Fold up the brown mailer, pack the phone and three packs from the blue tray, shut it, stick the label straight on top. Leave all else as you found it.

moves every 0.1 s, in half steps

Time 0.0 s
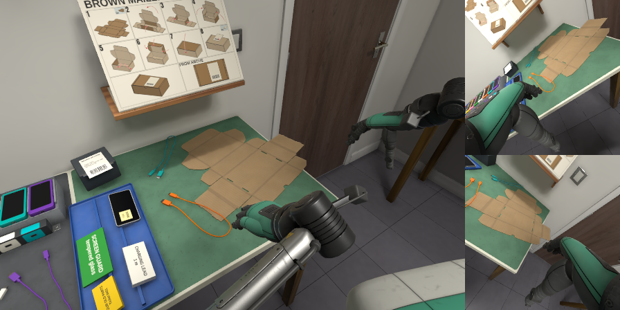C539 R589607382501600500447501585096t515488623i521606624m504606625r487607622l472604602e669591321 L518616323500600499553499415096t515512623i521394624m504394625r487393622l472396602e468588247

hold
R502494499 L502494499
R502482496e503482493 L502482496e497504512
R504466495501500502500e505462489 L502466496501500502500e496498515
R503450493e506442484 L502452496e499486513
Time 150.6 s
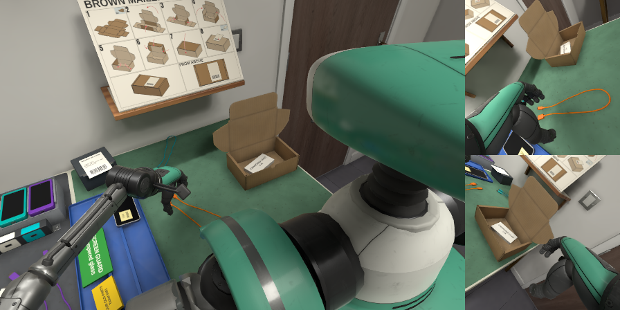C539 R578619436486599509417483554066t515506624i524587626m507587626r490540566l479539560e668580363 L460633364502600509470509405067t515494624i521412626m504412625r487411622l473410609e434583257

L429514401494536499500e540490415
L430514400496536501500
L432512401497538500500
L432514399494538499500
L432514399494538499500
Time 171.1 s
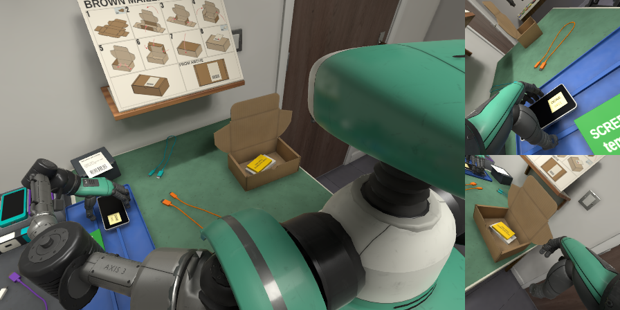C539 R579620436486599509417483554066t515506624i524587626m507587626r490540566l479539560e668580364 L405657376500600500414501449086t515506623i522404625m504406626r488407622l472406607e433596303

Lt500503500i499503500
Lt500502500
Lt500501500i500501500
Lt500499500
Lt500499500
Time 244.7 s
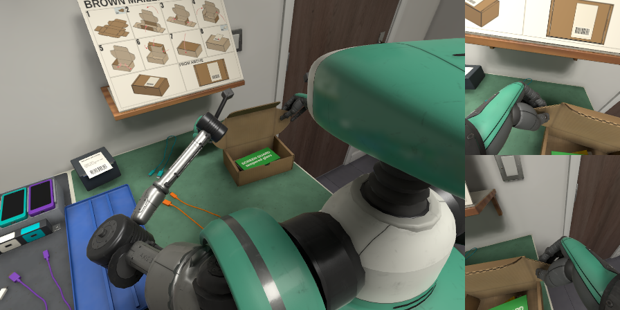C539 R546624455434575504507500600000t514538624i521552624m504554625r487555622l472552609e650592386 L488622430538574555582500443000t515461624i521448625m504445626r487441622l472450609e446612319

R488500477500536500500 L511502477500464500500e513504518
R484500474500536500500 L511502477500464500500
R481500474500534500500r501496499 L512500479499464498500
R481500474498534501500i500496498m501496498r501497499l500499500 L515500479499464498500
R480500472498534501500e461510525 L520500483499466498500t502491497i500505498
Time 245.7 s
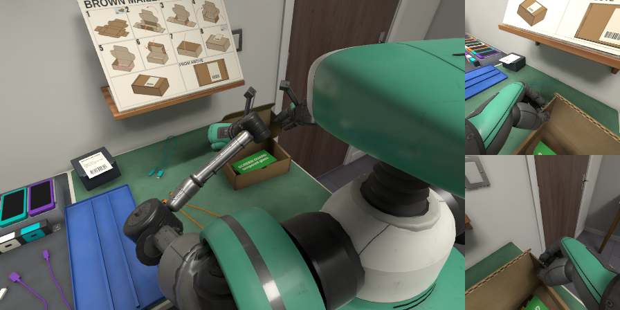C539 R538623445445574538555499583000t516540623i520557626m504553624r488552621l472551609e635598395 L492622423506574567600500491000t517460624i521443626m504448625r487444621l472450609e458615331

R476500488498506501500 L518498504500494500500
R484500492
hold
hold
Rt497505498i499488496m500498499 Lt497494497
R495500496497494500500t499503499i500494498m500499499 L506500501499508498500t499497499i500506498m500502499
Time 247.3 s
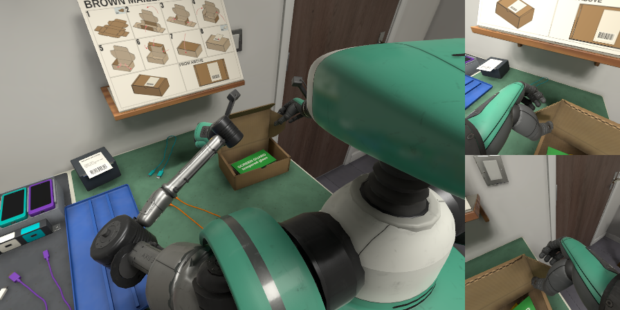C539 R542622448437575521531500595048t515516625i521579625m504579625r488577622l471578610e645594389 L486621421525574562593499462046t516483624i521421626m504422625r487423622l471423610e447613320

R527466490m500511500r500513500l502511500 L490468473i500490500r500486500l501485499
R535462490i500505500 L489460468r500492499
R533458488l501504499 L485458466e480480482
R530468498498490504500 L481468477503510498500e474482467
R522484514496472508500 L474484491505526494500
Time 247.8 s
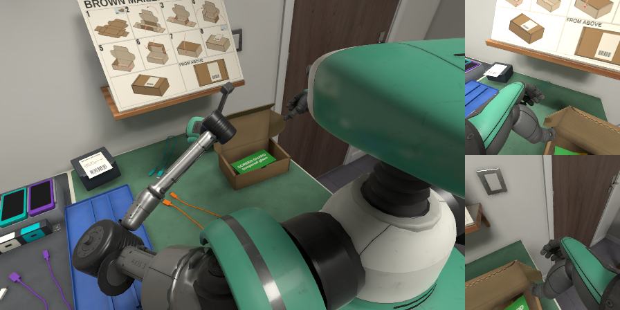C539 R549613446435574517527501596064t515507624i521586625m504587625r488587622l473586610e652590385 L482612415529573562591499458065t515493625i521414625m504413626r487413621l472411609e442610315

R512502531497458512500 L471504511507540490500
R498516538498452514500 L469516525509548489500
R492528543497452517500l499503499 L473526534511550487500
R488532545497452517500 L472530537511550487500
R488532548497452517500 L474532539511550485500
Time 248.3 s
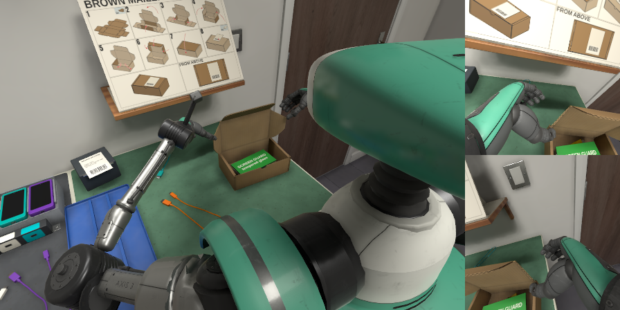C539 R548618455425565486486505599065t515507624i521586625m504587625r488587622l473586610e654590382 L477617421559565548566496425065t515493625i521414625m504413626r487413621l473411609e437610302

R488528548497452517500 L471530538511548485500
R487530547497450517500e435540544 L470530541512548486500
R484530546497450517500 L472530543512548489500
R479528540499452516500 L479530542511546487500
R474528529499454516500 L494528539511544487500
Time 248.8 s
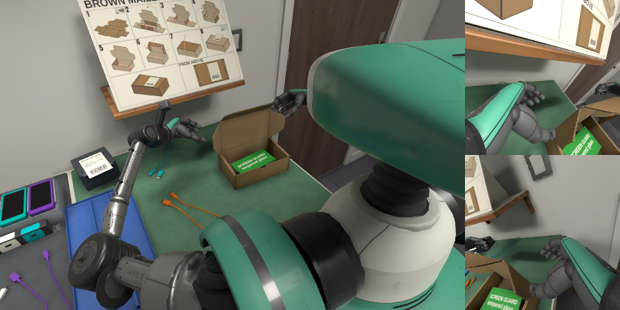C539 R544625465430553453445503584065t515507624i521586625m504587625r488587622l473586610e636600393 L472624430582553524530497405065t515494625i521414625m504413626r487413621l473411609e441613310

R471520511499466513500 L511520529510536490500
R473510493500482507500 L526510516
R484500484 L525500504
hold
L505498496
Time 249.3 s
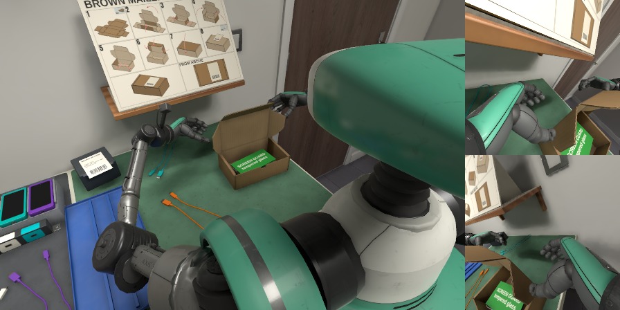C539 R540627463434550444436500577065t515507624i521586625m504587625r488587622l473586610e625603397 L476626433585550516518500402065t515494625i521414625m504413626r487413621l473411609e447615319

R500502500
R498502501
hold
hold
R502498499
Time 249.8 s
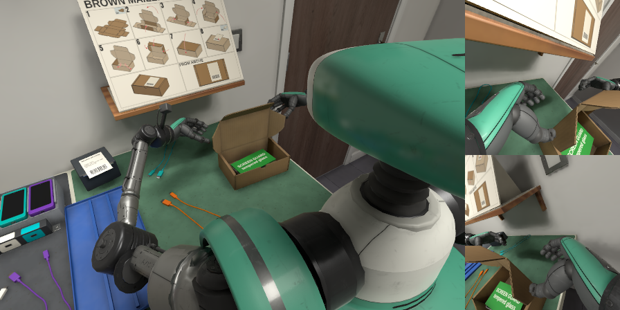C539 R539627463434550444436500577065t515507624i521586625m504587625r488587622l473586610e625604397 L476626433585550516518500402065t515494625i521414625m504413626r487413621l473411609e447615318

hold
R501498502 L500498500
R500498500
hold
hold
R496500495 L506500498
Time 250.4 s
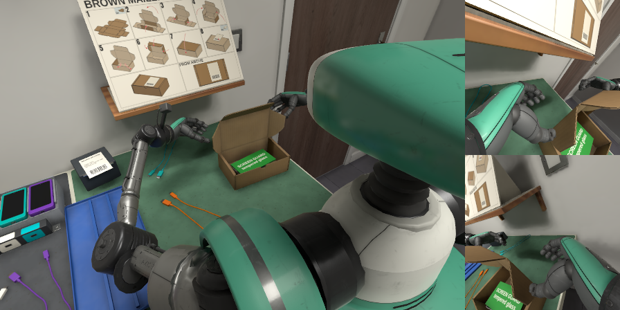C539 R539627463434550444436500577065t515507624i521586625m504587625r488587622l473586610e625603397 L476626433585550516518500402065t515494625i521414625m504413626r487413621l473411609e447615318

R492500489499498498500 L514500495
R488500479 L524500492
R487500472499496498500 L527500490498498501500
R491502474 L525502490
R495500479 L519500492
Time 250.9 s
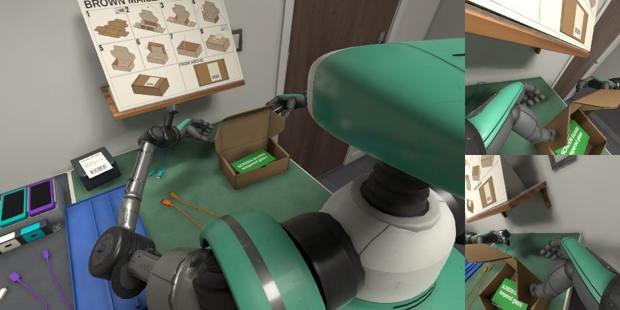C539 R537627458436551443434502575064t515507624i521586625m504587625r488587622l473586610e627604396 L481626431585550516519499402065t515493625i521414625m504413626r487413621l473411609e446616316

L511500495
Lt501499500
R499500498t501500500
hold
hold
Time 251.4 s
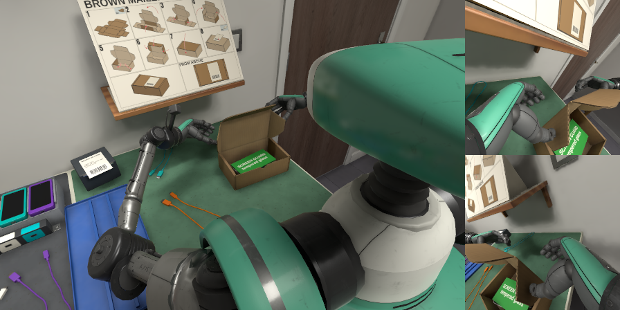C539 R537627457436551443434502575064t515507624i521586625m504587625r488587622l473586610e628604396 L482626431585550516519499402064t515493624i521414625m504413626r487413621l473411609e446616315

hold
Rt501500501
hold
R499500498
Rt501500500
hold
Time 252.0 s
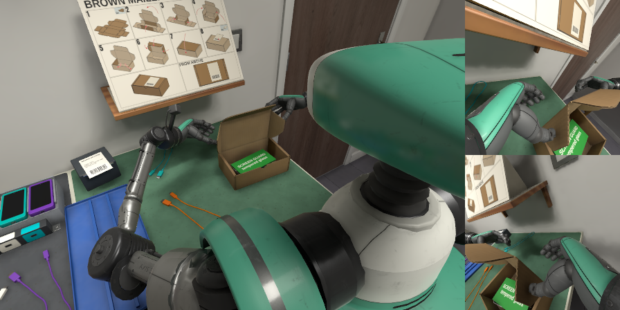C539 R537627457436551443434502575065t515507625i521586625m504587625r488587622l473586610e628604396 L482626431585550516519499402064t515493624i521414625m504413626r487413621l473411609e446616315

hold
R500500493t500503500i500495500m500495500r500496500l499500499 L505500496t500495500i500505500m500505500r500506500l500506500
R498500487l499500499 L511500492
R496500481500498500500t500503500i500495500m500495500r500496500l499501499 L517500490500504500500i500505500m500505500l500505500
R492498479500494500500t500503500i500495500m500495500r499495500l499503498 L521498492500508500500t500496500i500505500m500505500r500505500l500505500
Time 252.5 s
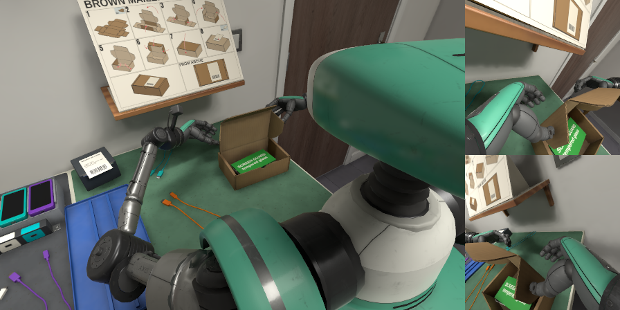C539 R536627454436551442433502575057t515509625i521581625m504581625r488583622l473583611e629605395 L485626429585550514517500401055t514489624i521419625m504418626r487418621l473418609e446617315

R486498478498488501500t500503500i500495500m500495500r499495500l499503498 L526498496502512499500t501496500i500505500m500505500r500505500l500505500
R484498477498486501500t501503500i500495500m500495500r500495500l499504498 L529498499500512500500t501496500i500505500m500506500r500505500l500505500
R483500480t501504500i500495500m500495500r500495500l499508498 L528500502500510500500t502496500i500505500m500506500r500505500l500505500e504496512
R482500481t501504500i500495500m500495500r500494500e503496500 L525500504500504500500t502496500i500505500m500506500r500505500l500505500
R483500483500504500500t502504500i500495500m500495500r500494500 L522500504500496500500t502495500i500505500m500506500r500505500l500505500
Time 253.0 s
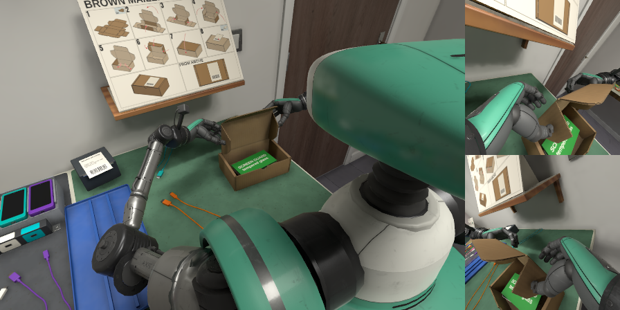C539 R532627449440550437428502570046t513513625i521573625m504573625r487574622l472589609e628605396 L491626429586550508510500400042t514485624i521427625m504428626r487426621l472426609e447616317

R482498486502508499500t501505500i500495500m500495500r500494500 L521498505500490500500i500505500m500506500r500505500l500505500
R483500490500512500500t502500500i500495500m500495500r500494500 L517500507500488500500t502500500i500505500m500506500r500505500l500505500
R483500493500514500500t502499500i500495500m500495500r500494500 L517500510500486500500i500505500m500506500r500504500l500505500
R482500496500518500500i500495500m500495500r500494500 L515500511500482500500i500505500m500506500r500504500l500505500
R484500499500520500500i500495500m500495500r500494500 L513500511500480500500i500505500m500506500r500504500l500505500
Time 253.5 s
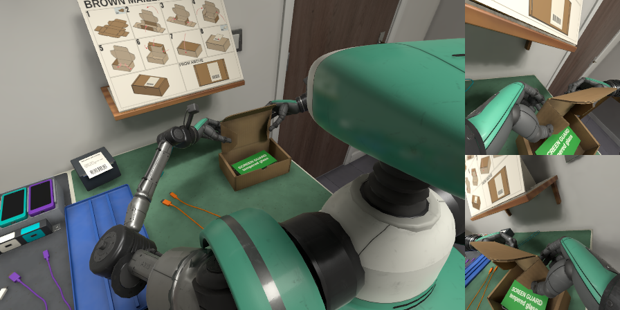C539 R528627448434551445437502577039t514512624i521565625m504566626r487565622l472590609e632604394 L495626432584550518522499402034t514485624i521435626m504437626r487433621l472434609e447616316

R487500499500522500500i500495500m500495500r500494500 L510500510500478500500i500506500m500506500r500504500l500505500
R488500501500520500500i500495500m500495500r500494500 L507498510500478500500t501499500i500506500m500506500r500504500l500505500
R491500501500520500500i500495500m500495500r500494499 L504500509500480500500i500506500m500501499r500504500l500505500
R491500501501520502500i501500500m500494500r500494499 L503500508502480499500i500506500r500504500l500505500
R494498502501520502500m500494500r500494500 L504500505502482499500i500506499r500504500l500505500
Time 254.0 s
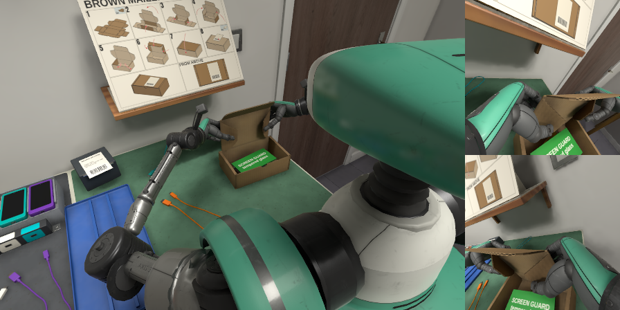C539 R525627449425550457451501587032t514512624i521560626m504558626r487556621l472590609e636603393 L496626435580550533538500408028t514485624i521443626m504441625r487439621l472442609e445616315

R494498502500516500500i500502500m500494500r500495500 L504498505500484500500i500506499r500505500l500505500
R497498502500516500500m500494500r500501500 L502498503500484500500t502482498i499507497m500503499r500508500
R498500501500514500500t501511499i499495499m500498499r500498499 L502498503500486500500t504467492i499512494m500507497e499502498
R499500498t503527496i499488496m500496497r500497499l501499500 L501498502500490500500t505458485i499517491m501510495
R500498500500504500500t504539489i499482492m501493494r501496498l501498501 Lt502477492i499513494m500506498
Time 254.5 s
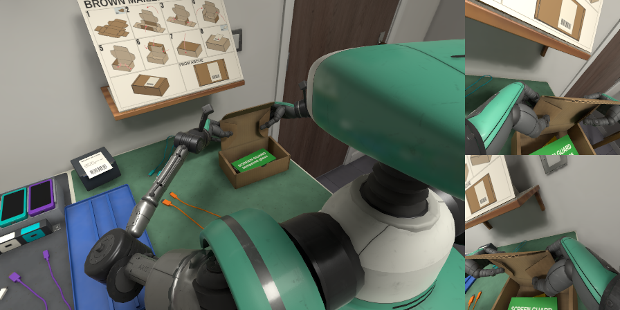C539 R524627449421550465461501592013t515526623i520553623m504553625r487553621l472590609e639601392 L496626436576550541548500412002t515466621i518449623m505447622r487447622l472446609e445617314

Rt503534489i500484493m501489494r501494497 Lt501489497i500515495m500504500r501505498l501504500
Rt502526490i500485494m501484493r501497499l500498501 Lt502486496i502517493m500504500r501506497
Ri499484494 Lm500505499
Rt502526489i499483493m501483492 L500500497t501480493i499519492m500507498r501503499l500503500
Rt502522492i501486494m501488494r500498499l501500500 L500500497501502502500t500484495i498513495m500505499r500502499l500501500
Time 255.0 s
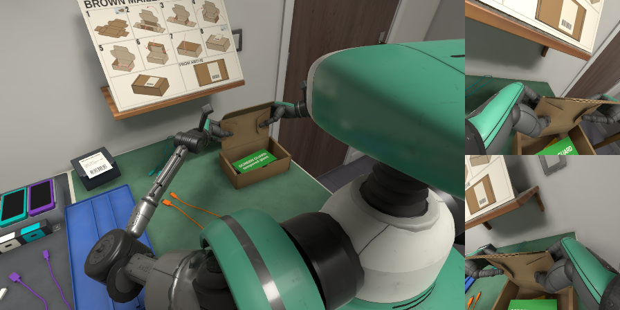C539 R524627450421550466461501592003t515531623i521549623m504549625r488551621l472587610e639601392 L496626436576550541548500412002t515468623i521452625m504450623r488450621l472450610e445617314

R500500500499494498500t500508498i499496498m500496498r500500499l500501500 L500500500501506502500t500494499i499504499m500501500r500501500
R500500500500488500500t500501499i498502499m501502499r500501500 L498500501500512500500t500500499i500498500m500498500r500499500l500498500
R500500500500484500500t500500499i498503499m502503499r500503501l500502499 L497502500499516498500t500500499i501496500m500497499r500498500l500497500
R504500499500482500500t500499500i499503500m501503500r500503501l500503499 L498500497500518500500t500501499i501496500m500496499r500497500l500496500
R508500497499480498500t500499500i499503500m501503500r500504500 L497500492500518500500t500501500i500498499m501496500r500496500l500496500
